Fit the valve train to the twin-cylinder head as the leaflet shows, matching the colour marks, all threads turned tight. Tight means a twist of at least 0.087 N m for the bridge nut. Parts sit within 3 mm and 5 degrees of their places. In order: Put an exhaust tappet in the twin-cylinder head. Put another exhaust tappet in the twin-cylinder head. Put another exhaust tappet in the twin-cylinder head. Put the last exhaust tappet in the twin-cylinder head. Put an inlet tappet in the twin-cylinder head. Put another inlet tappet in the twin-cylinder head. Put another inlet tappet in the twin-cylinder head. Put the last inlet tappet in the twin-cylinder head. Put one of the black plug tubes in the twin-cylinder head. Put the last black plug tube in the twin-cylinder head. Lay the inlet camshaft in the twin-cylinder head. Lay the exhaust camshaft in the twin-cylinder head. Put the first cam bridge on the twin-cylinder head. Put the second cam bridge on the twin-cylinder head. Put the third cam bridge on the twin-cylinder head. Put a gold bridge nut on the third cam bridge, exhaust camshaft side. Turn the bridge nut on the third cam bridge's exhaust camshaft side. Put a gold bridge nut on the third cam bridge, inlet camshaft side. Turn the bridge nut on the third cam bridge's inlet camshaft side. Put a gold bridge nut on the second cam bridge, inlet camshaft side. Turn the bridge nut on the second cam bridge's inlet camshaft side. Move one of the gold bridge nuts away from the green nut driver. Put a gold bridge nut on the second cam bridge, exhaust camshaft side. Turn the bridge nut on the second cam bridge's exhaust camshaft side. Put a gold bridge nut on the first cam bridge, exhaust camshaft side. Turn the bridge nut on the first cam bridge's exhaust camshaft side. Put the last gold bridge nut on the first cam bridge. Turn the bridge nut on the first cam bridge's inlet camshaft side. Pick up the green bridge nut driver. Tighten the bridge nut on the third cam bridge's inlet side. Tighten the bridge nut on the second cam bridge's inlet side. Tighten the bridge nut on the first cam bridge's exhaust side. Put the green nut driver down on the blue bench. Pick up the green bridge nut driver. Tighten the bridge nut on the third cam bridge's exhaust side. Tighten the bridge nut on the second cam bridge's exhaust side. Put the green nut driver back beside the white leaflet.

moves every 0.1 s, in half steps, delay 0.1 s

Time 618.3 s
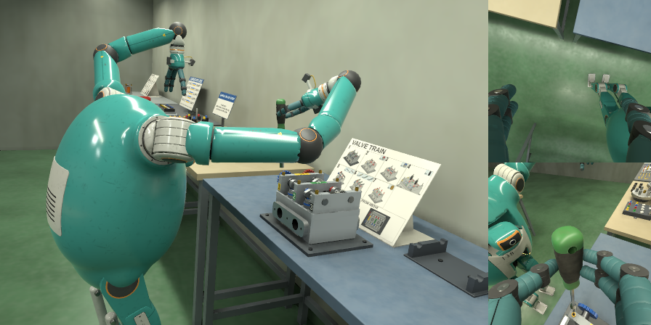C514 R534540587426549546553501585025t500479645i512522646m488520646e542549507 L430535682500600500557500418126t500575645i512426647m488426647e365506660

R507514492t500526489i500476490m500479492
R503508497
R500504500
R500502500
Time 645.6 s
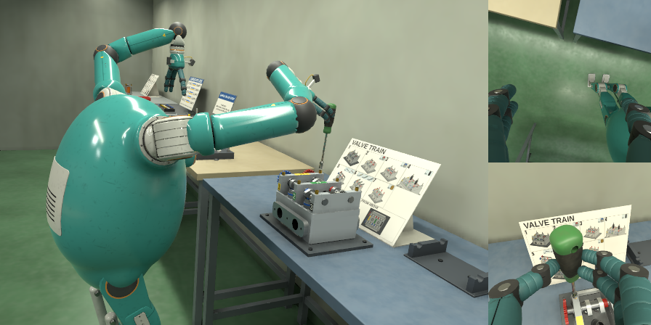C514 R571541603578558523528499404022t500480644i512521646m488517646e538531520 L430535682500600500557500418126t500575645i512426647m488426647e365507660

hold
R500486494501496498500
R503472482501492498500
R505468459500488500500
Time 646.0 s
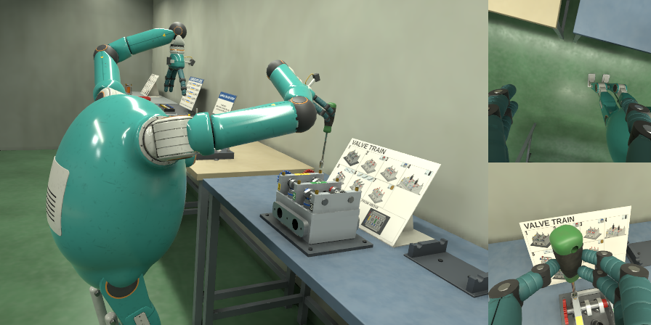C514 R571540603578558524529499404022t500480644i512521646m488517646e538531519 L430535682500600500557500418126t500575645i512426647m488426647e365507660

R508470441499486502500
R511474423499484502500
R510478412500482500500e503500392
R507484409502480501500e495500385
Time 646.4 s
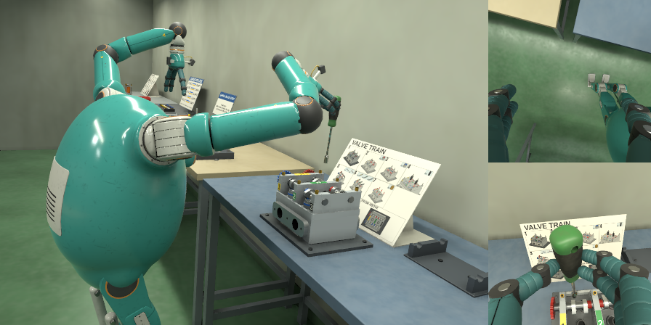C514 R573533591575558532539499408022t500480644i512521646m488517646e540530504 L430535682500600500557500418126t500575645i512426647m488426647e365507660

R505486410502480501500e486502387
R506490408499482502500
R504488407499482502500
R503496409499482502500
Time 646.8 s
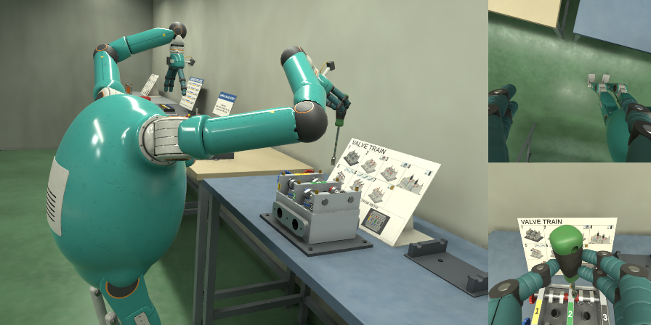C514 R575530571570558543552500415022t500480645i512521646m488517646e537531479 L430535681501600500557500418126t500575645i512426647m488426647e364506660

R504496407500482500500
R503498409500480500500 L500500500
R502498406499480502500
R501500408499480502500
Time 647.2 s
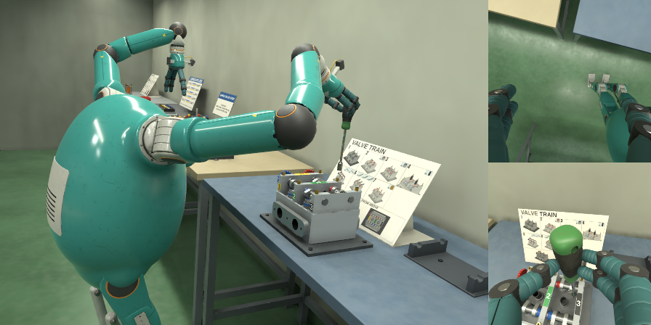C514 R576529550563558552564500423022t500480645i512521646m488517646e525530454 L430535682500600500557500418126t500575645i512426647m488426647e365506660

R500502410499480502500
R499504409500482500500e384438440
R499506408502482501500
R499506408502482501500
